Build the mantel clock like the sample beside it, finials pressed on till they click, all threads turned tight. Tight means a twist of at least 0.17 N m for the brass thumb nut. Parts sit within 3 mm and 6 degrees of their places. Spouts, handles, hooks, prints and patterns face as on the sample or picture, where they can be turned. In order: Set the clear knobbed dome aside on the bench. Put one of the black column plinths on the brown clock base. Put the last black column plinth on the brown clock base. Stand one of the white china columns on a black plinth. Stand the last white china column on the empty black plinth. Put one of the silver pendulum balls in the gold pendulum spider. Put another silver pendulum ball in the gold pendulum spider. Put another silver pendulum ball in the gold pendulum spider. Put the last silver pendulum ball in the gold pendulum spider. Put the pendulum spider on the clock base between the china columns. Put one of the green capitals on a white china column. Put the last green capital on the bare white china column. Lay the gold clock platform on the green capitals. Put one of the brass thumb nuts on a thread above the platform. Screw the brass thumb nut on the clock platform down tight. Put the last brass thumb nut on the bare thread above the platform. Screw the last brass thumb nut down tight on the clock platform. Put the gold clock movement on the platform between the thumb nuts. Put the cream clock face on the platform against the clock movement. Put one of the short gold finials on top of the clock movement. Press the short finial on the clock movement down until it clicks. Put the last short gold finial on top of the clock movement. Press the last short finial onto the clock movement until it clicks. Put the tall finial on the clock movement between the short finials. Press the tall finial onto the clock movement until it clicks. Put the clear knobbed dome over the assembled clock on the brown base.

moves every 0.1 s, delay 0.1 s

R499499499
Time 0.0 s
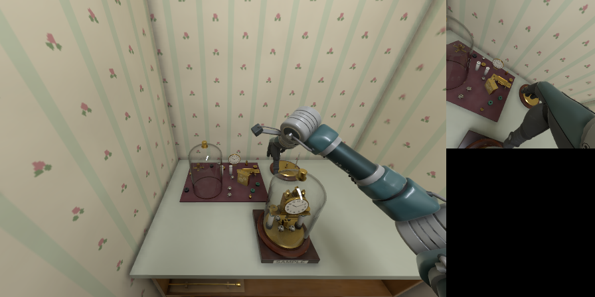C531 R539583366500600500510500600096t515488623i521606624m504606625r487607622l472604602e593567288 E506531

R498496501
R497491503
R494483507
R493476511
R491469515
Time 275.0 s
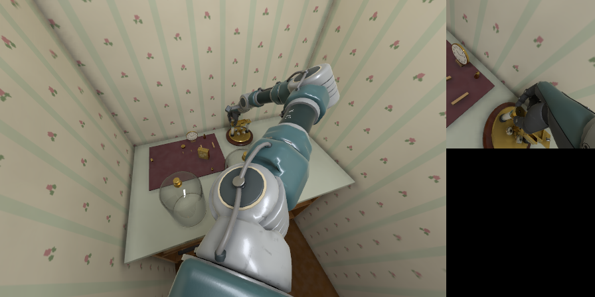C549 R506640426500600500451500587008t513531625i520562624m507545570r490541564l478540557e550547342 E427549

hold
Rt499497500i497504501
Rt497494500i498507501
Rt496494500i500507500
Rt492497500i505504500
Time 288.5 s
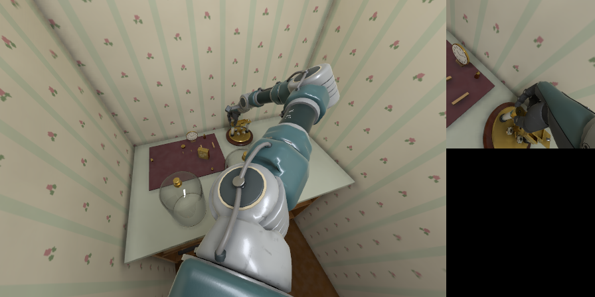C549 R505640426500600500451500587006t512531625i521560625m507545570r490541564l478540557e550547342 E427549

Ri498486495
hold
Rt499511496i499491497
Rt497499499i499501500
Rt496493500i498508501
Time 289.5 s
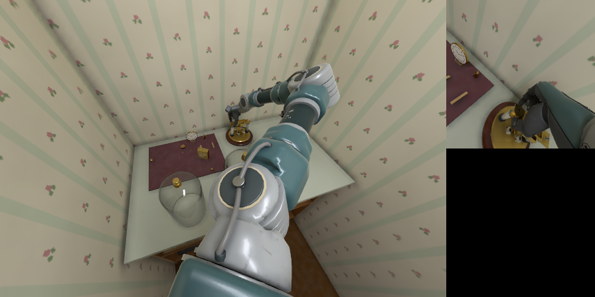C549 R506640426500600500452500587017t516526624i515569625m507545570r490541564l478540557e550547342 E427549

Rm500500502r500500501l500500501
Rt499499500r500500502
Rl500500501
Rt500504500i500496500m500499503l501499502
hold
Rt500504500
Rt500504500i500496500
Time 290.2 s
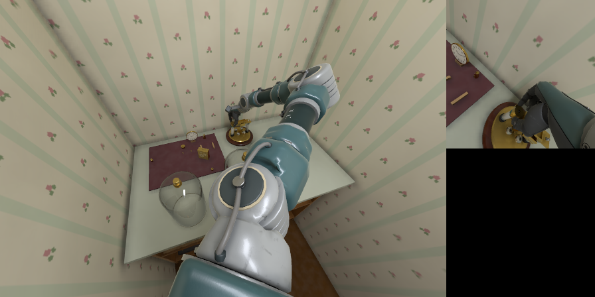C549 R506640426500600500452500587013t515528624i515567625m507544574r490541566l479539559e550547342 E427549

hold
Rt500499500i499500500
Rt500506498i501494498m500500499l500500499
Rt501512496i502488496m500500497r500500497l500500497
Rt502517495i503484495
Rm500500497r500500497
Rm500500497r500500497l501501498
Rm500500497l501501498
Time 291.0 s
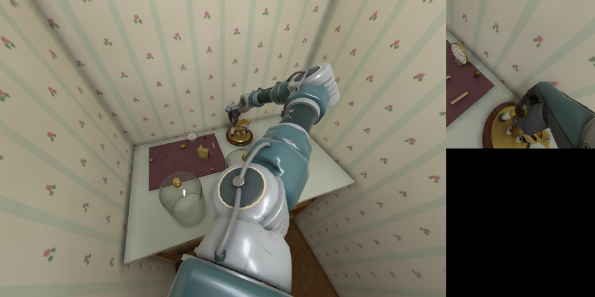C549 R506640426500600500451500587008t515531624i516564625m507544571r490541563l479539557e550547342 E427549

Rm500500497r500500497l501501498
Rm500500497r500500497l500500498
hold
Rm500500497r500501497l500500498
hold
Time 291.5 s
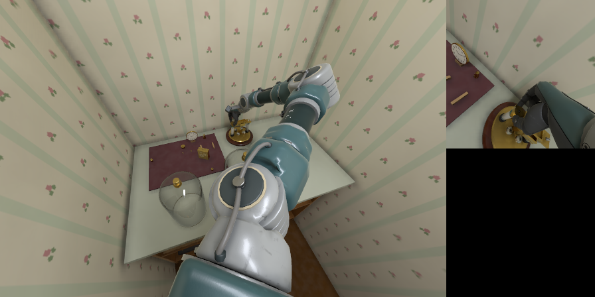C549 R506640426500600500451500587008t515531624i516564625m507544567r490541559l479540553e550547342 E427549

Rm500500497l500501498
hold
Rm500501498r499501499l500501499
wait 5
R499498498
hold
hold
Rt501509497i501491497m500500501r500500501l500500501
Rt500496500i500504500m500500502r500499502l500499502
Rt498495500i501505500m500500503r500499503
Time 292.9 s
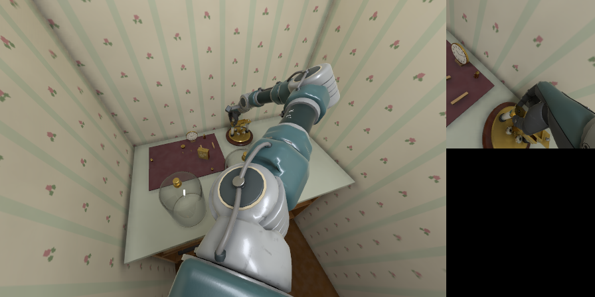C549 R506640426500600500451500587009t515531624i516564625m507545563r490542556l478542551e550547341 E427549

Rt493497500i506503500l501499502
Rt488502500i512498500m500500502r500500502
Rt486507500i513494500m500499502l501500502
R499499498t491508500i509492500r500500502
Rt500511500i501490499m500500502
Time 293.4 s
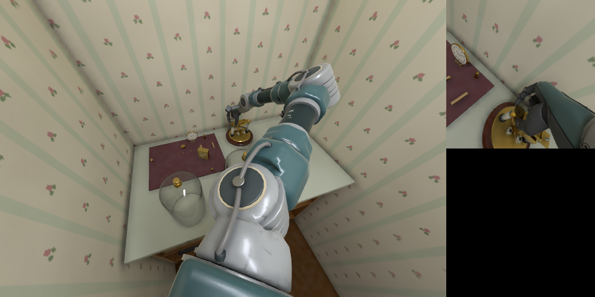C549 R506640426500600500452500587011t504529624i527566625m507545566r490541560l478540554e550547342 E427549

Rt508515498i494486496
Rt513518496i492484494
Rt515513498i494489496
Rt513512497i494489496m500500501r500500501l500500501
Rt513513496i494489495
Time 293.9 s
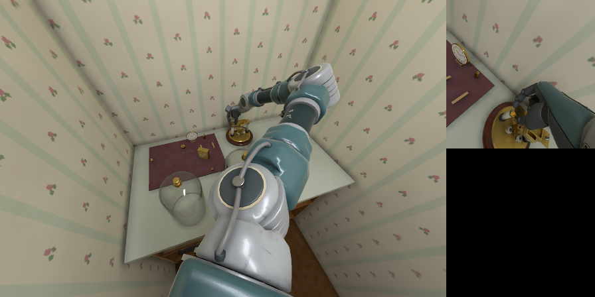C549 R506640426500600500452500588001t505534625i528557624m507544568r490541561l479540555e550547342 E427549

Rt512515495i493488494
Rt512516494
Rt511517493i494488494
Rt510519492
Ri497486494
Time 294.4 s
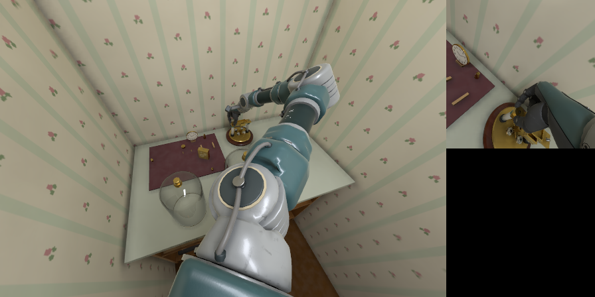C549 R506640426500600500451500587006t513531625i522560624m507544569r490541562l478540556e550547342 E427549

Rt506520493i498485495
Rt500499500i496504501
Rt498495500i497507501
Rt497494500i499507500
Rt493496500i504504500
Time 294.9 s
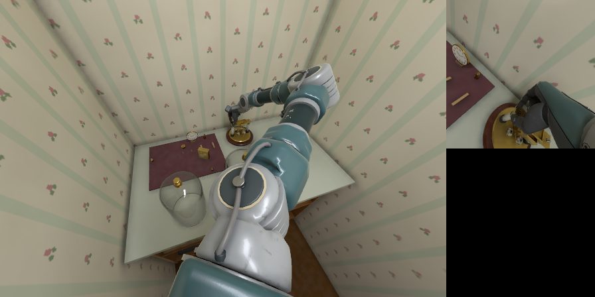C549 R505640426500600500451500587010t519530624i515565625m507544569r490541562l478540556e550547342 E427549

Rt488501500i510500500
Rt485506500i514495500
Rt487508500i513493500
Rt495509499i505491499
Rt505514498i497487497
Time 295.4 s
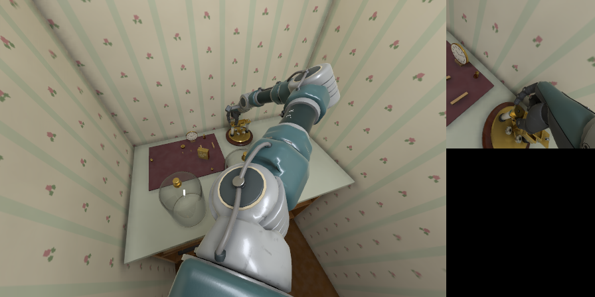C549 R506640426500600500452500587009t502530625i529564625m507544569r490541562l478540556e550547342 E427549

Rt511517497i491483495
Rt515513498i493488496
hold
Rt513513497
Rt513515495i494489494
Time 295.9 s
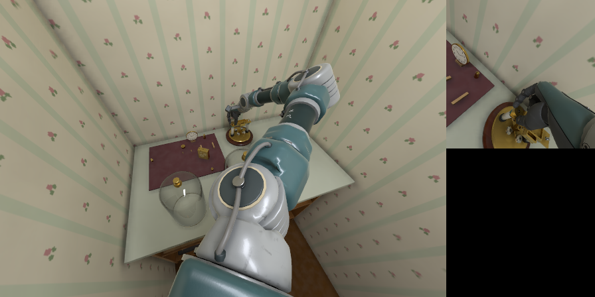C549 R506640426500600500452500587003t506533625i527557625m507544569r490541562l478540556e550547342 E427549

Rt513516494
Rt513517493i493487493
Rt512518493
Rt510519493i496484494
Rt508520493
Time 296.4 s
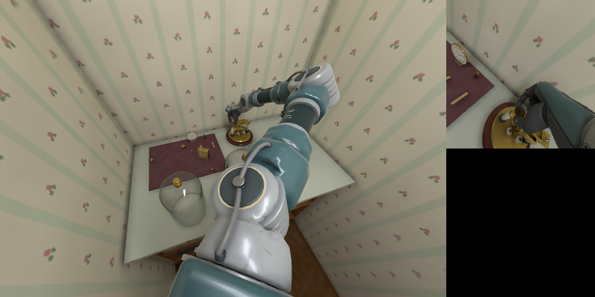C549 R506640426500600500451500587008t513530625i520562625m507544569r490541562l478540556e550547342 E427549

Rt501501499i496502500
Rt500498499i497504500
Rt500496499i498505500
Rt498497500i502504500
Rt491499500i508501500
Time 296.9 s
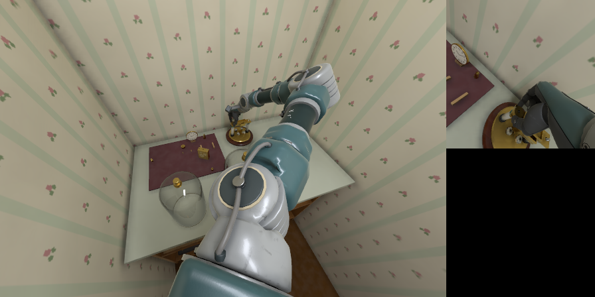C549 R506640426500600500451500587012t517529624i515567625m507544569r490541562l478540556e550547342 E427549

Rt485503500i513497500
Rt485507500i514493500
Rt491508500i508492500
Rt502512499i500489498
Rt510516498i493485496
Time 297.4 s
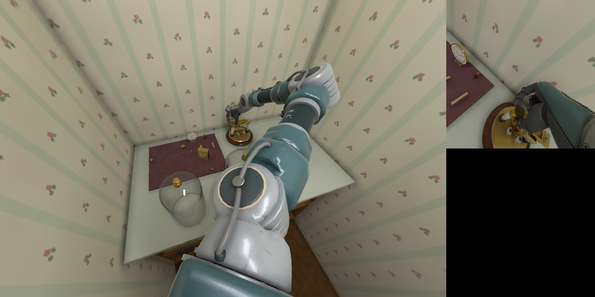C549 R506640426500600500452500587007t501531625i531563625m507544569r490541562l478540556e550547342 E427549

Rt513518496i492484494
Rt513513498i493488496
Rt513512497
Rt513513496i493489495
Rt514515495i494488494
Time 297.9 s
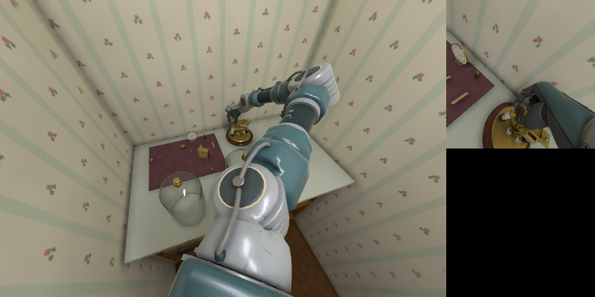C549 R506640426500600500452500587003t506534625i527558625m507544569r490541562l478540556e550547342 E427549

Rt513516494i494487493
Rt513518493i495486493
Ri495485494
hold
Rt507520493
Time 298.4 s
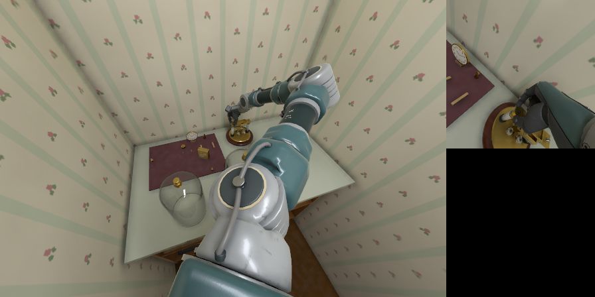C549 R506640426500600500451500587007t515531625i519562624m507544569r490541562l478540556e550547342 E427549

Rt500499499i498503500
R500499498500501500500t500495499i498506500
Rt499495499i500505500
Rt494497500i505503500
Rt487502500i511498500
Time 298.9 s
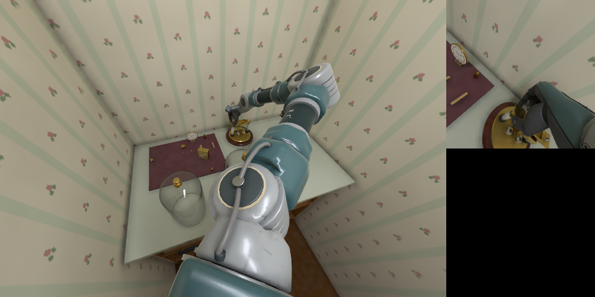C549 R506640426500600500452500588014t517527624i515568625m507544569r490541562l478540556e550547342 E427549

Rt484506500i514494500
Rt488509500i511492500
Rt498510500i504491499
R500499498t507515498i495487497
Rt512518496i491484494
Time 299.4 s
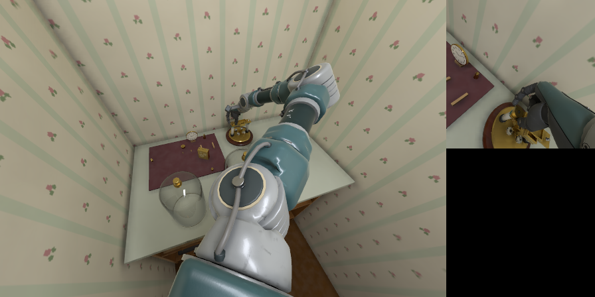C549 R506640426500600500452500588005t501533625i531561625m507544569r490541562l478540556e550546342 E427549

Rt514513498i493489496
hold
Rt514512497
Rt514514496i495489495
Rt514515494i494488494
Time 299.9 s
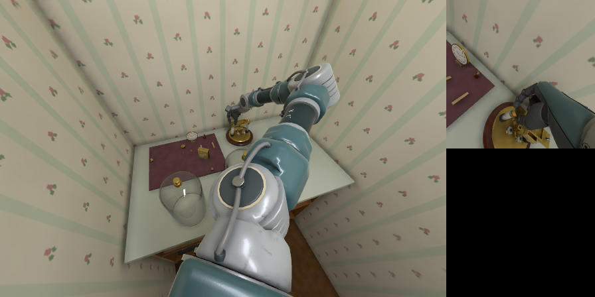C549 R506640426500600500452500588002t505534625i526558624m507544569r490541562l478540556e550547342 E427549

Rt514516494i494488494
Rt514517493i494487494
hold
hold
Rt506500500i496504501
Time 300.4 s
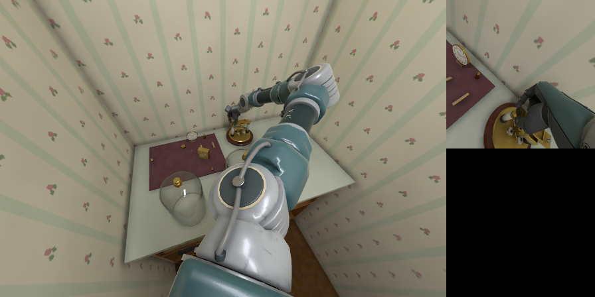C549 R505640426500600500452500587006t510531624i519560624m507544569r490541562l478540556e550547342 E427549

Rt506497500i496507501
Rt505496500i497508501
Rt499497500i502505500
Rt491500500i509501500
Rt485504500i513496500
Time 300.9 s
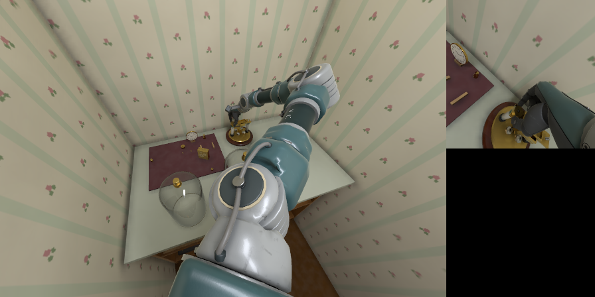C549 R506640426500600500452500588014t516527624i516568625m507544569r490541562l478540556e550547342 E427549

Rt485508500i513493500
Rt493509499i507491499
Rt503513498i498488497
Rt511517497i492484495
Rt513518496i492485494
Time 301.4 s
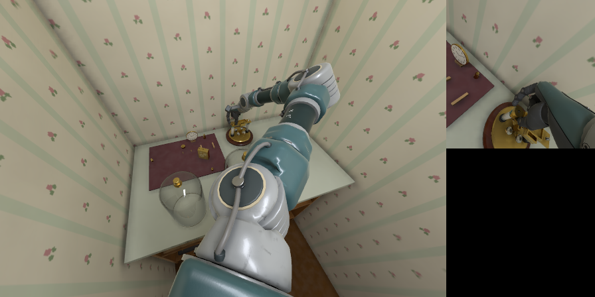C549 R506640426500600500452500588003t502533625i530559624m507544569r490541562l478540556e550546342 E427549

Rt514513498i494489496
Rt513512497
Rt514513496i494489495
Rt514514495i493488494
Rt515515494
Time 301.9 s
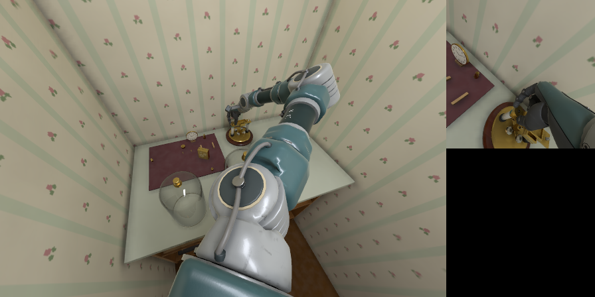C549 R506640426500600500452500588002t505534625i526558624m507544569r490541562l478540556e550547342 E427549

Rt516517494i495487494
Rt516518494i496487495
hold
hold
Rt510498500i496505500
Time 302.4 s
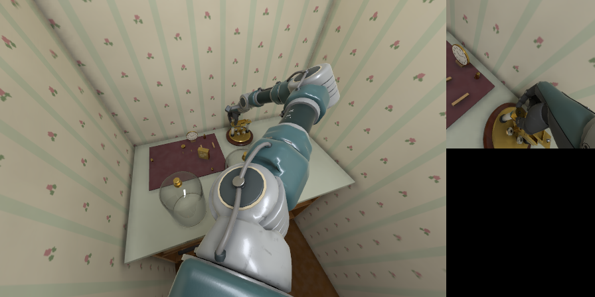C549 R505640426499600500452500587007t507531624i519561624m507544569r490541562l478540556e550547342 E427549

Rt510495500i497508500
Rt507496500i498507500
Rt496499500i506502500
Rt487503500i512497500
Rt485507500i514494500
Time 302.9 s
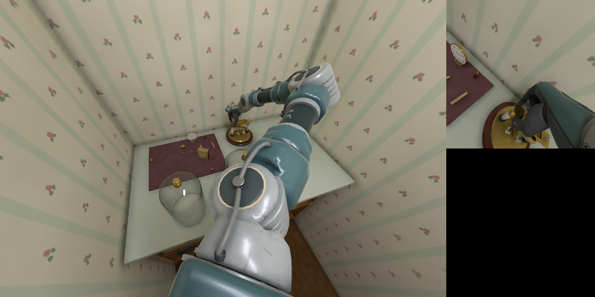C549 R506640426500600500452500588015t514526624i517568625m507544569r490541562l478540556e550547342 E427549

Rt490508500i510492500
Rt500511499i502490499
Rt508515498i494486497
Rt512518496i491483494
Rt513513498i493489496
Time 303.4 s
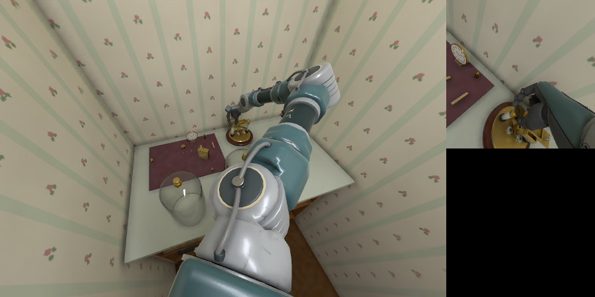C549 R506640426500600500452500588002t503534625i529557624m507544569r490541562l478540556e550546342 E427549

Rt513512497
Rt513513496i494490495
Rt514514495
Rt514515495i494489494
Rt515516494
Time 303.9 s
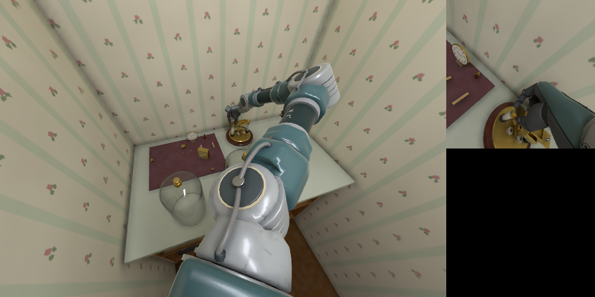C549 R506640426500600500452500588002t505534624i525557624m507544569r490541562l478540556e550547342 E427549

Ri495488495
Rt516518494i496488495
Rt515518494
Rt511515495i498489496
Rt511505499i498499499
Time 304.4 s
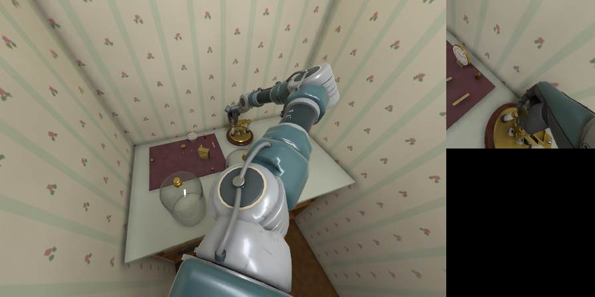C549 R505640426499600500451500587005t506532623i518559624m507544569r490541562l478540556e550547342 E427549

Rt511495500i497508500
Rt505492501i498509501
Rt500492501
hold
Ri501501500
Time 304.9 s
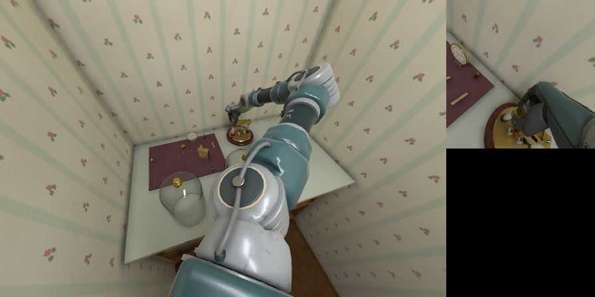C549 R506640426500600500452500588014t517527624i515568625m507544569r490541562l478540556e550547342 E427549

Ri500499500
Ri500499500m500500501
Rt499499500m499499505r500500502l500500502
Rm499500502
R499499498500499500500t499497500i500501500m500500502r500500502
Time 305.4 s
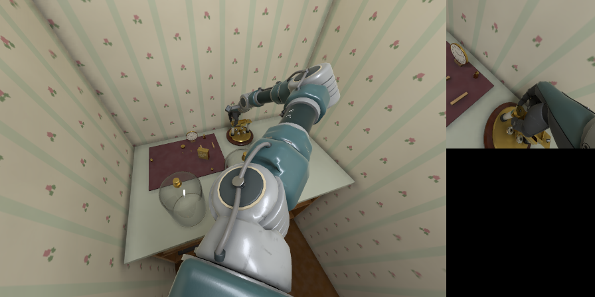C549 R506640426500600500452500588016t516526624i515569625m507544570r490541562l478540556e550546342 E427549

R499499498501497500500m500500502r500500502l501500501
R499499498501495501500m500500502
R500500498502491501500m500500502r500499501
R500500499502488501500r500499501l500499501
R500500499502487502500
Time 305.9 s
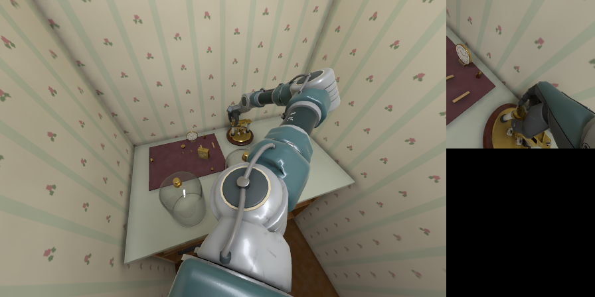C549 R506640426499600501446498584019t515523624i515570625m506544574r490541565l479540559e552550340 E427549

R499500499502487502500
R499500499502489502500
R499500499502493501500
R500499499501497501500
R500499498500499500500
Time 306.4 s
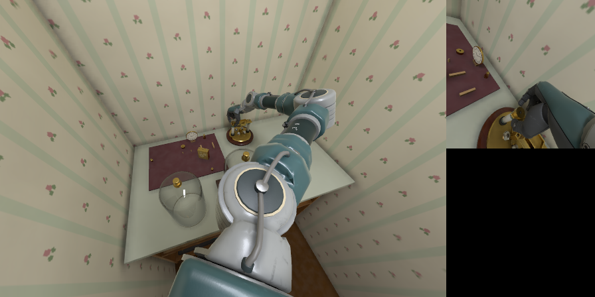C549 R506640427496600505431494572019t515523624i515570625m506544574r490540566l478539559e555560338 E427549

hold
R499499498
Rt500503500i500497500
Rt500504500i500496500
Rt500504500i500496500
Rt500504500i500495500
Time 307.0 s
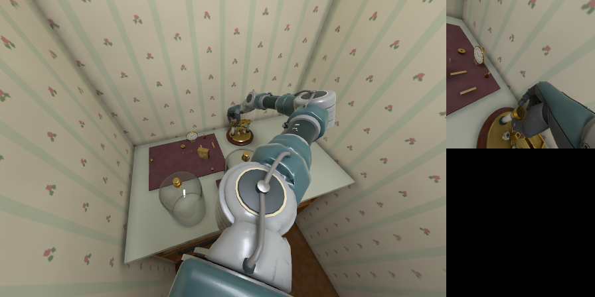C549 R506640427495600504430494571016t515525624i515568625m506544574r490540566l478539559e555560338 E427549

Rt500503500i500496500
Rt500503500i500495500
Rt500503500i499500500
Rt500499500i500498499
Rt501511497i502487496m500500499r500500499l501500499
Rt502522492i504475491m500500497r500500497l501500497
Rt503530488i506469486
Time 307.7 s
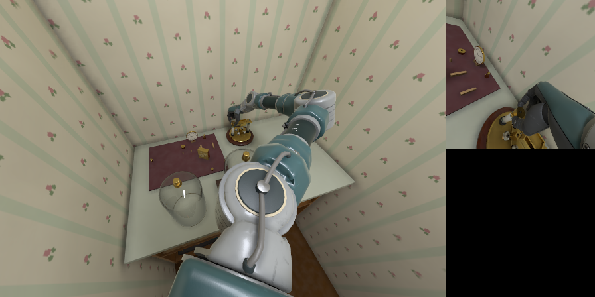C549 R506640427496600504430494571010t515529624i515564625m506544574r490540566l478539559e555560338 E427549

Ri506471487m500500497r500500497
Rt502527490i505474489m500500497r500500497l501501498
Rt503529488i506471487m500500497l501501498
Rm500500497r500500497l500501498
Rm500500497r500500497l500500498
